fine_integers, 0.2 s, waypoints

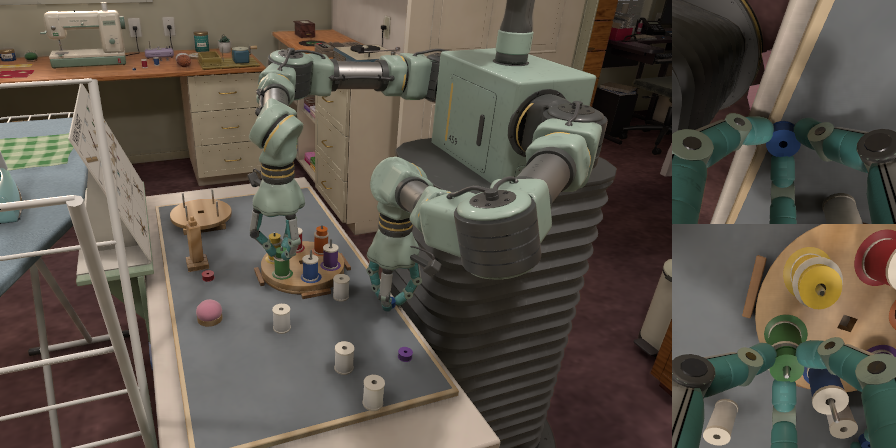R 506 27 90, 0 0 -100, -98 21 0, 18, tips 0 -15 146, 16 9 146, -15 9 146. L 333 164 27, 0 0 -100, 62 78 0, 18, tips 0 17 146, 15 -8 146, -15 -10 146. Base. Camera 723 910 638, -31 -82 -48, -94 34 2
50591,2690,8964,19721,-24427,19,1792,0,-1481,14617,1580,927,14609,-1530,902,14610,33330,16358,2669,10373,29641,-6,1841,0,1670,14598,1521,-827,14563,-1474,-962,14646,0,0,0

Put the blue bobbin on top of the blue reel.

50606,2687,8888,19774,-24364,-6,433,0,-1079,14416,880,627,14309,-824,610,14307,33413,16343,3053,10361,29632,39,392,0,757,14162,536,-274,14106,-277,-56,13946,-37,-37,-1
